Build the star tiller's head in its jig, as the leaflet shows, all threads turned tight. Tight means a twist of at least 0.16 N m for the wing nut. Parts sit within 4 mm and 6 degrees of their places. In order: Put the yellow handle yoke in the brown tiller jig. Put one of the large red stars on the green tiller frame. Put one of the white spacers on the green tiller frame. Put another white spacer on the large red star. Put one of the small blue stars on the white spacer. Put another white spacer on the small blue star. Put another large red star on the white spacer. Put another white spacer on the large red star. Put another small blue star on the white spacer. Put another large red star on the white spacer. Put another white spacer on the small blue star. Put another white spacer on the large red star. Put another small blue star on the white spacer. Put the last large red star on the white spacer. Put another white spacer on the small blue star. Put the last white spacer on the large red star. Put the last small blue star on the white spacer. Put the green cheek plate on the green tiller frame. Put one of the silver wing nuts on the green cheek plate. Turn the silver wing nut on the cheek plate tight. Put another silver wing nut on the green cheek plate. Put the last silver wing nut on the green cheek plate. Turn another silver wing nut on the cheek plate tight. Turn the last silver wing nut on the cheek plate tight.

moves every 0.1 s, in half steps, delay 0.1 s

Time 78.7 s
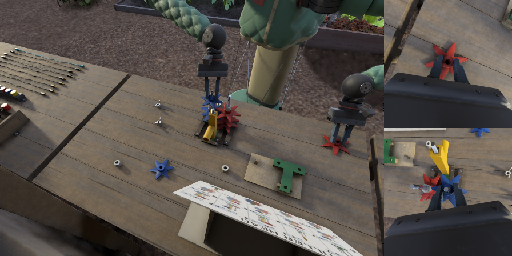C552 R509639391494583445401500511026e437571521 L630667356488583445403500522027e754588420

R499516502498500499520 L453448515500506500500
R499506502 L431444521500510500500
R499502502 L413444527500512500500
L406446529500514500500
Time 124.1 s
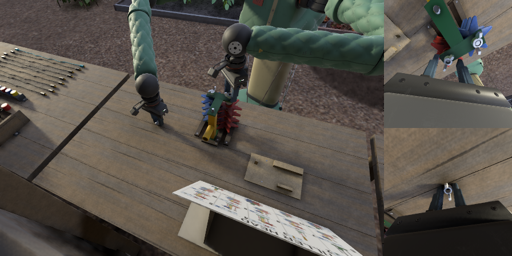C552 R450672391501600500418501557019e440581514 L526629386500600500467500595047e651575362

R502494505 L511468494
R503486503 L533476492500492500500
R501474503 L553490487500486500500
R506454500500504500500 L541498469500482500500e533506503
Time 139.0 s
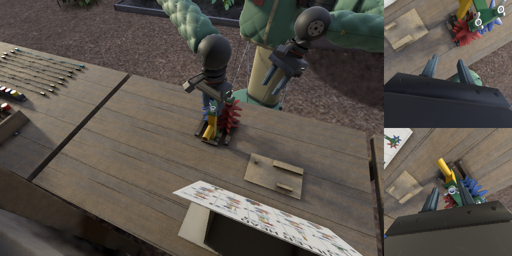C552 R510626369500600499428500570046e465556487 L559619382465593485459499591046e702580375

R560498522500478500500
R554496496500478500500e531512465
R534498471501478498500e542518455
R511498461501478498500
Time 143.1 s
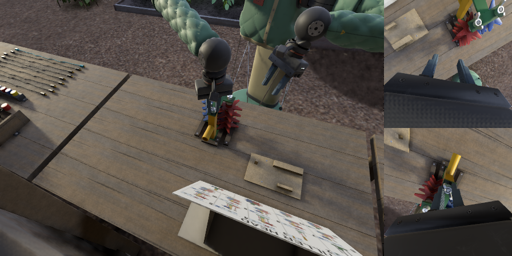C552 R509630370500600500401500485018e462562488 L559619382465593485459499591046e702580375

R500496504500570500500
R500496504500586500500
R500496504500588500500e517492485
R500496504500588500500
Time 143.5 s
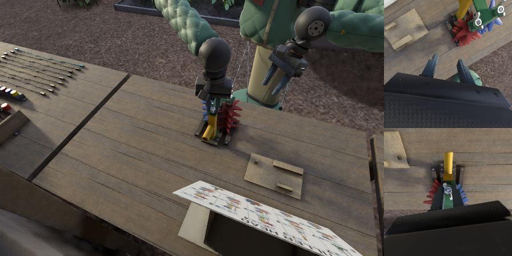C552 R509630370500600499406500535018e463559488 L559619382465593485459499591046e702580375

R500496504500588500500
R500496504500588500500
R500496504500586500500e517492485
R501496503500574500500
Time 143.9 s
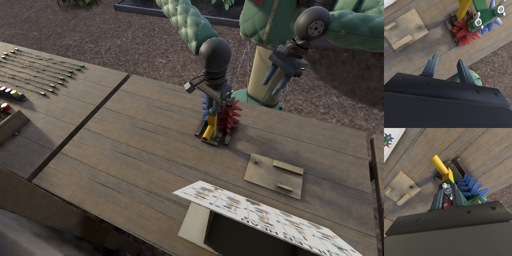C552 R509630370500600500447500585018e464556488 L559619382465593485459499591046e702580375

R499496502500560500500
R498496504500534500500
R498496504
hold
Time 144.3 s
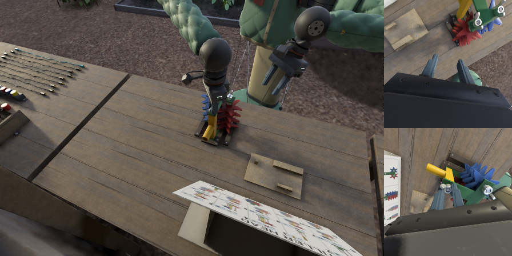C552 R509630370500600500480500598019e465554488 L559619382465593485459499591046e702580375

R498496504500502500500
R498496504500504500500
R498496504500510500500
R498496504500518500500
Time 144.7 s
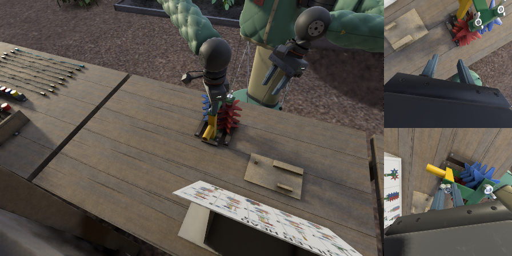C552 R509630370500600500483500598019e465554488 L559619382465593485459499591046e702580375

R498496504500514500500
hold
hold
R498496504502502501528
R500494504
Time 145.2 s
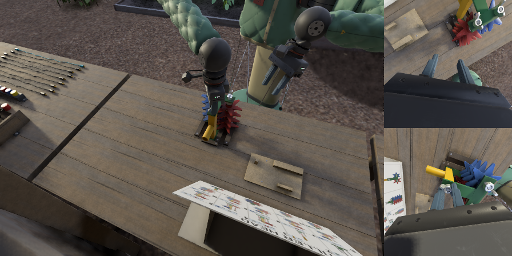C552 R509630370500600500488500599019e465554488 L559619382465593485459499591046e702580375

hold
hold
R501486503
R498476504
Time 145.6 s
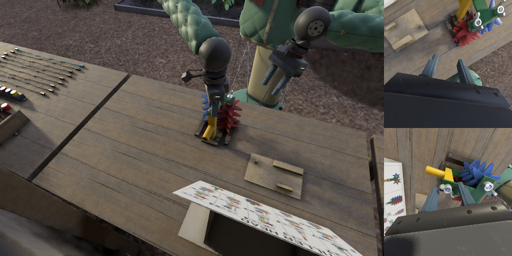C552 R509630370500600500489500599047e465553488 L559619382465593485459499591046e702580375

R493462508
R486456514
R472460527e490490513
R456474538e479492524
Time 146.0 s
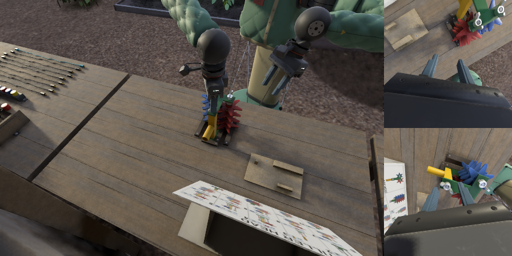C552 R507622372500600500489500599047e463549492 L559619382465593485459499591046e702580375

R440484551
R428490559
R424494564
R427496561
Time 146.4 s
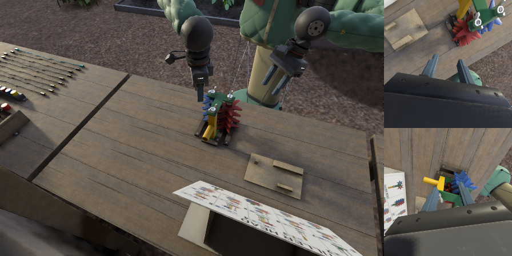C552 R493620382500600500489500599047e453547505 L559619382465593485459499591046e702580375

R434496555e467506543
R444496548
R456496538
R466496531
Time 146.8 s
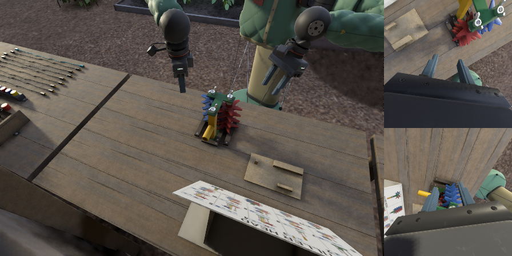C552 R480619393500600500489500599047e445547516 L559619382465593485459499591046e703580375

R476496521
R486496514
R494498508
hold
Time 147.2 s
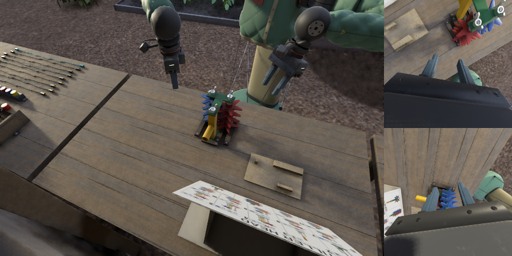C552 R475619397500600500489500599047e443547519 L559619382465593485459499591046e702580375

hold
R501496503
hold
hold
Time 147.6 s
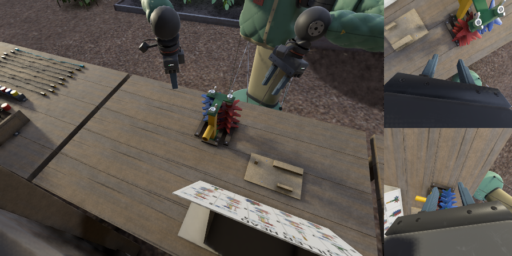C552 R475619397500600500489500599047e443547519 L559619382465593485459499591046e702580375

hold
hold
hold
hold
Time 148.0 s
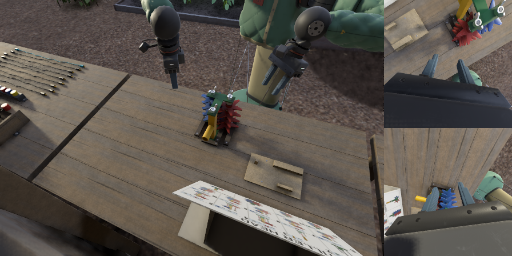C552 R475619397500600500489500599047e443547519 L559619382465593485459499591046e702580375

done
